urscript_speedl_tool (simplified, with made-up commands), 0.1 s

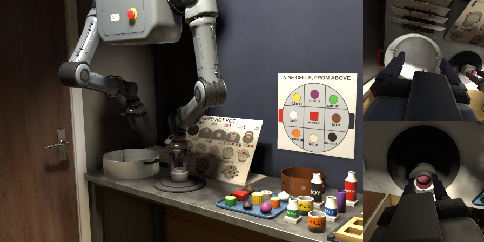R -22 465 1706, 0 100 0, 95 0 -30, 46. L -202 322 1940, 23 94 26, 75 0 -66, 94. Base. Camera 540, 0 15 99, 100 3 0

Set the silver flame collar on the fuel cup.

right: speedl(in_tool([-0.001, 0.000, 0.005, 0.00, 0.00, 0.00]), a=5)
right: rq_move(93)
left: speedl(in_tool([0.000, 0.000, 0.000, 0.00, 0.00, 0.00]), a=5)
left: rq_move(0)
set_base([0.000, 0.000, 0.00])
